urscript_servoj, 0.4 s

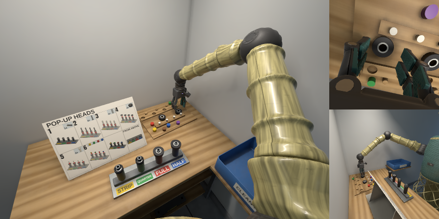R joints 118 35 23 77 -48 -53 6, 865 -444 76, 0 0 -100, -13 99 0, 64. Torso joints 652. Base. Camera 130 -34 712, 72 -30 -63, -38 -93 0
servoj([2.0616, 0.6090, 0.4034, 1.3385, -0.8352, -0.9319, 0.0974])
rq_move(109)
set_torso([0.652])
set_base([0.000, 0.000, 0.0000])

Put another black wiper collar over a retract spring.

servoj([2.0423, 0.6063, 0.4013, 1.3314, -0.8422, -0.9165, 0.0981])
set_base([0.000, 0.000, 0.0005])
